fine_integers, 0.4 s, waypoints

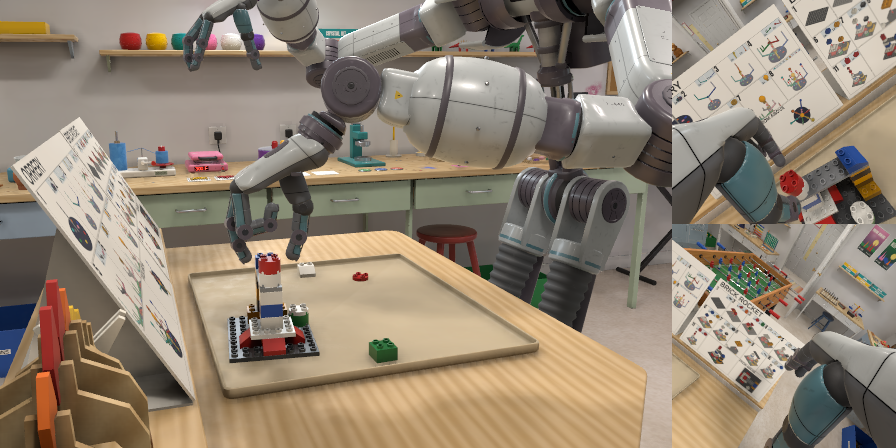R 650 -300 428, 0 0 -100, 100 0 0, 119, tips 21 -14 152, 30 130 154, 6 130 155. L 772 298 154, 1 0 -100, -97 24 -1, 29, tips 21 -23 153, 22 -92 154, 9 -54 85. Camera 1064 1140 390, -42 -88 -22, -90 43 -1
65008,-30036,42837,22174,22204,-24,11900,2130,-1356,15192,2994,12959,15360,574,13028,15451,77157,29789,15350,-19349,24708,-94,2901,2136,-2325,15282,2176,-9151,15422,879,-5382,8510

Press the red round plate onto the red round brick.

65023,-30034,42733,22178,22212,-36,11900,2124,-1353,15192,2996,12954,15362,572,13022,15453,77113,29797,16196,-19350,24719,-81,3055,2139,-2248,15284,2124,-9296,15412,879,-5382,9210
